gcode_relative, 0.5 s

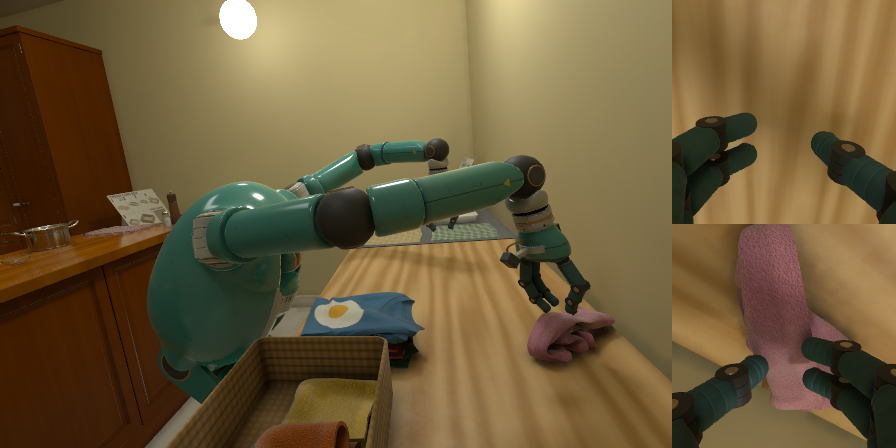R 724 -227 857, 25 3 -97, -58 80 -12, 22, tips 0 -19 145, 12 20 147, -12 20 146. L 557 278 900, -1 0 -100, 100 -1 -1, 36, tips 0 27 145, 12 -26 147, -12 -26 147. Base. Camera 512 -887 1156, -24 95 -18, 97 22 -12

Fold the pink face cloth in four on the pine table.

T1 G91 G1 X0.6 Y-2.4 Z-21.8 A-0.6 B2.2 C1.1 S20.1
T1 M100 (thumb) 0.0 -0.6 -0.3
T1 M100 (index) 0.0 -0.5 -0.3
T1 M100 (middle) 0.0 -0.5 -0.3
T2 G91 G1 X0.0 Y0.0 Z0.0 A0.0 B0.0 C0.0 S35.6
